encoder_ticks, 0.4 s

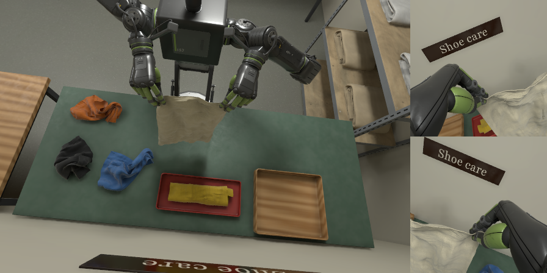R joints 163 30 -130 117 82 -40 99, 477 -53 457, 40 33 -85, 91 -2 42, 0, tips 13 43 125, 24 49 125, 6 52 125, -10 43 56, -22 42 51. L joints 101 53 -53 120 69 -82 68, 469 150 460, 40 -35 -85, -90 1 -43, 0, tips 15 -41 125, 24 -46 124, 6 -50 127, -10 -43 56, -22 -42 51. Torso joints 459. Base. Camera 777 70 1005, -34 5 -94, -9 99 8
3901,2395,567,3377,2980,1590,3169,0,13,43,125,24,49,125,6,52,125,-10,43,56,-22,42,51,3193,2654,1441,3419,2836,1112,2819,0,15,-41,125,24,-46,124,6,-50,127,-10,-43,56,-22,-42,51,459,0,0,2048

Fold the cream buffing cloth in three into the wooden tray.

3902,2394,567,3378,2980,1591,3170,0,20,84,101,18,29,115,4,32,113,-10,43,56,-21,42,51,3195,2652,1441,3419,2836,1110,2821,0,21,-82,101,16,-29,115,3,-29,112,-10,-42,56,-21,-41,51,459,0,0,2048
